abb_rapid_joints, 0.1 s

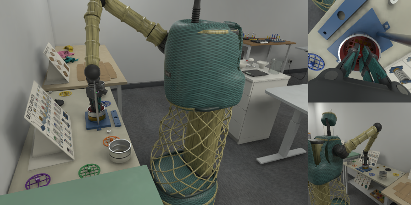R joints 128 25 27 123 105 37 -46, 597 -154 79, 0 0 -100, 89 45 0, 11. Torso joints 630. Base. Camera 812 995 698, -42 -79 -45, -89 45 4
MoveAbsJ [128.1,24.7,26.7,123.0,104.9,37.0,-46.3], vmax, fine, tool0;
g_MoveTo 10.8;
Set_torso [630.3];
Set_base [0.0,0.0,0.0];

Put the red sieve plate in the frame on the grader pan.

g_MoveTo 26.2;
